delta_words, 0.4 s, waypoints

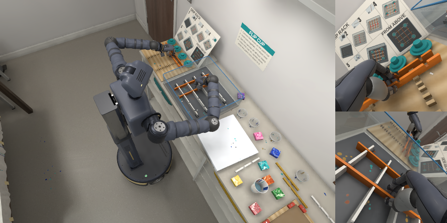R 232 1245 921, 1 100 0, -51 0 86, 3, tips 16 37 125, 24 56 126, 7 55 126, -10 42 56, -22 42 51. L 33 1233 1248, 23 97 11, -86 26 -45, 2, tips 15 -38 124, 24 -54 126, 6 -55 125, -10 -43 56, -22 -42 51. Base. Camera 1274, 0 87 50, 100 0 0

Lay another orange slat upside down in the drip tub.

R up 3 tipaway 0 open 16t500493500i500509500m500510500r500498502l501498502 L right 6 up 81 near 10 tipnear 8 ccw 1 tipright 1 close 2t501490496i499507498m500504498r500500500l501500500 B500500500
